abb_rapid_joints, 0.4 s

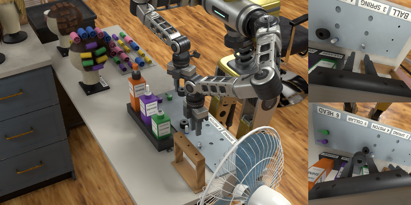R joints 93 8 -106 110 -93 74 -105, 310 32 947, 1 0 -100, -46 89 0, 36. L joints 78 55 -105 119 -109 72 -112, 350 211 877, 0 0 -100, 0 100 0, 28. Torso joints 470. Base. Camera 1038 1428 1979, -32 -76 -57, -90 44 -7
T_ROB_R: MoveAbsJ [93.4,7.6,-106.2,109.8,-92.5,74.2,-105.4], vmax, fine, tool0;
T_ROB_R: g_MoveTo 35.9;
T_ROB_L: MoveAbsJ [78.3,55.3,-105.3,119.5,-108.9,72.0,-112.0], vmax, fine, tool0;
T_ROB_L: g_MoveTo 27.7;
Set_torso [469.9];
Set_base [0.0,0.0,0.0];

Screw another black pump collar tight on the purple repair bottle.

T_ROB_R: MoveAbsJ [101.1,13.9,-97.6,97.6,-80.1,83.7,-140.4], vmax, fine, tool0;
T_ROB_R: g_MoveTo 29.9;
T_ROB_L: MoveAbsJ [75.6,56.3,-109.6,118.1,-113.5,66.9,-112.0], vmax, fine, tool0;
Set_base [-0.2,0.0,0.0];
